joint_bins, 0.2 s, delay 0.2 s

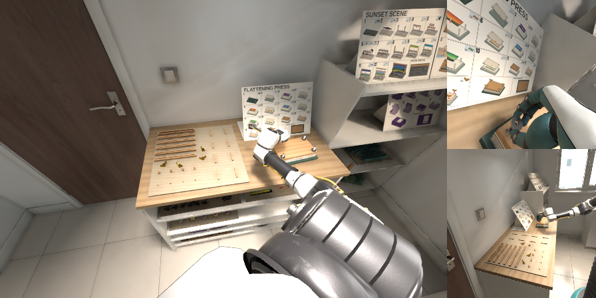R joints 0 44 75 -13 -67 93, 374 -687 84, 10 -32 -94, 8 -94 33, 14, tips 16 31 124, 24 62 126, 6 57 124, -10 42 56, -22 42 51. Torso joints 424. Base. Head -40 46. Camera 54 -58 707, 53 -44 -72, -64 -77 0

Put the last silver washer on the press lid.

132 136 127 159 126 117 0 128 128 128 128 128 128 128 128 128 128 128 128 128 128 128 128 128 128 128 128 128
